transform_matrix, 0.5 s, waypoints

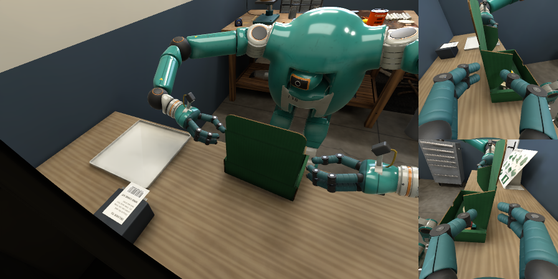R 560 -204 173, 9 96 -28, 99 -4 16, 36, tips 0 -29 145, 12 24 146, -12 24 146. L 581 75 171, -8 -95 -29, -98 13 -16, 35, tips 0 30 146, 12 -22 146, -12 -23 147. Base. Camera 968 17 576, -63 -39 -67, -46 88 -8
right matrix: -0.137 0.987 0.087 0.560 0.289 -0.044 0.956 -0.204 0.947 0.156 -0.279 0.173; gripper: 0.036; thumb: 0.000 -0.029 0.145; index: 0.012 0.024 0.146; middle: -0.012 0.024 0.146
left matrix: -0.192 -0.978 -0.079 0.581 -0.269 0.129 -0.954 0.075 0.944 -0.162 -0.288 0.171; gripper: 0.035; thumb: 0.000 0.030 0.146; index: 0.012 -0.022 0.146; middle: -0.012 -0.023 0.147
base: 0.000 0.000 0.000

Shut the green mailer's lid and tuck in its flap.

right matrix: -0.137 0.987 0.083 0.559 0.288 -0.041 0.957 -0.209 0.948 0.156 -0.279 0.173; gripper: 0.025; thumb: 0.000 -0.020 0.144; index: 0.012 0.019 0.146; middle: -0.012 0.019 0.146
left matrix: -0.192 -0.978 -0.083 0.581 -0.267 0.133 -0.954 0.080 0.944 -0.161 -0.287 0.172; gripper: 0.028; thumb: 0.000 0.024 0.146; index: 0.012 -0.022 0.147; middle: -0.012 -0.022 0.147
